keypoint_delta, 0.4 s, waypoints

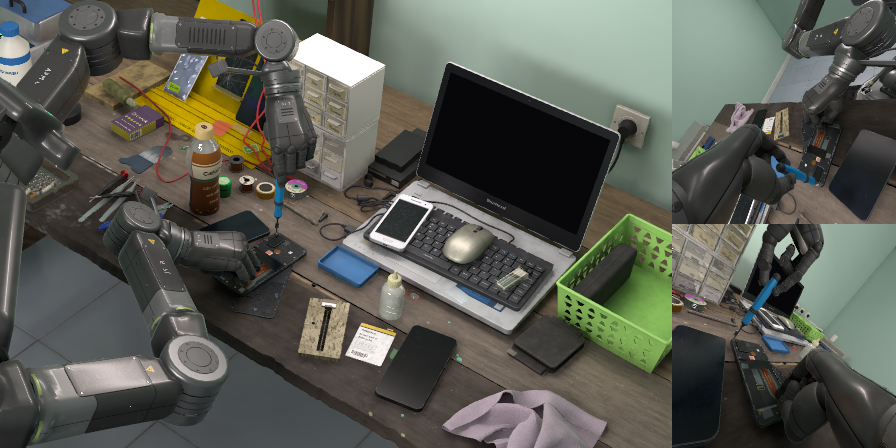R -65 1247 1377, 40 91 13, 90 -42 12, 0, tips 21 44 80, 17 48 125, 6 43 74, -10 40 66, -22 38 60. L -13 1125 1497, 4 100 0, -24 1 97, 3, tips 16 -34 124, 16 -59 126, 7 -45 62, -10 -43 56, -22 -42 51. Camera 1264, 4 63 77, 100 -7 0

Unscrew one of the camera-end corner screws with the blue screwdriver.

R500500500t500500500i500501501m500500500r500500500l500500501 L500498500501500496499500505t502486495i502513495m500501501r500500500l500500500
